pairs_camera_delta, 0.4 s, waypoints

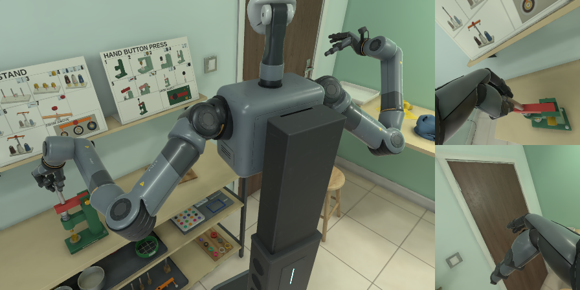R 476 -419 1203, -76 9 64, 39 -72 57, 96, tips 17 -13 122, 29 106 123, 6 107 125, -18 107 121. L -553 145 982, 1 84 54, 93 19 -32, 6, tips 16 -35 123, 25 -59 125, 6 -57 124, -13 -40 59. Base. Camera 946, -1 -84 -54

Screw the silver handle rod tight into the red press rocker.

R: position x=+0 y=+0 z=+0 | L: position x=+0 y=+0 z=+0 rotation rx=+0.7 ry=+39.6 rz=+25.8 grip=-6 thumb thumb_x=+3 thumb_y=-17 thumb_z=-6 index index_x=-1 index_y=+12 index_z=-4 middle middle_x=+0 middle_y=+5 middle_z=-2 ring ring_x=+0 ring_y=-1 ring_z=-2 | base forward=+0 left=+0 turn_left=+0.0
